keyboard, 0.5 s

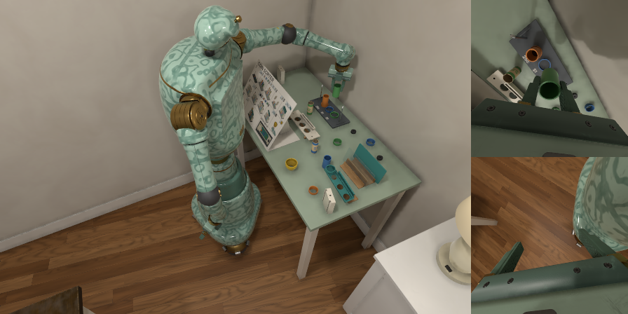R -263 1447 726, -40 91 7, 49 15 86, 110. L 453 1026 1292, 0 100 1, 90 0 -43, 36. Base. Camera 1956, -6 77 64, 100 8 0

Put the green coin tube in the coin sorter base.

L> f27 s42 q1 x9
